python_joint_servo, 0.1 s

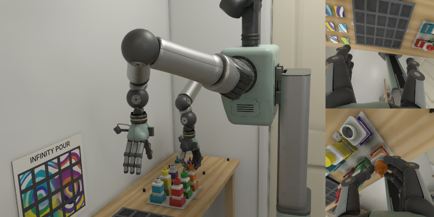R joints 85 41 -121 122 -62 -20 -66, 363 -192 941, -1 0 -100, -61 -79 0, 26, tips 0 -20 143, 23 17 145, 0 24 147, -23 17 145. L joints 127 55 -133 134 -68 7 -107, 392 275 1125, 0 0 -100, 0 -100 0, 126, tips 0 76 145, 23 -74 147, 0 -74 147, -23 -74 147. Torso joints 906. Base. Camera -159 1394 1575, 37 -91 -20, -93 -37 -4
right.servo_j([1.484, 0.723, -2.104, 2.128, -1.082, -0.349, -1.149])
right.gripper.move(0.026)
right.move_thumb(0.000, -0.020, 0.143)
right.move_index(0.023, 0.017, 0.145)
right.move_middle(0.000, 0.024, 0.147)
right.move_ring(-0.023, 0.017, 0.145)
left.servo_j([2.219, 0.952, -2.319, 2.331, -1.186, 0.128, -1.875])
left.gripper.move(0.126)
left.move_thumb(0.000, 0.076, 0.145)
left.move_index(0.023, -0.074, 0.147)
left.move_middle(0.000, -0.074, 0.147)
left.move_ring(-0.023, -0.074, 0.147)
torso.move(0.906)
base.move(0.000, 0.000, 0.000)

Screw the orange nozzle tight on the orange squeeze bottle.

right.servo_j([1.444, 0.742, -2.048, 2.123, -1.121, -0.358, -0.710])
right.gripper.move(0.011)
right.move_thumb(0.000, -0.009, 0.140)
right.move_index(0.023, 0.013, 0.144)
right.move_middle(0.000, 0.010, 0.144)
right.move_ring(-0.023, 0.014, 0.144)
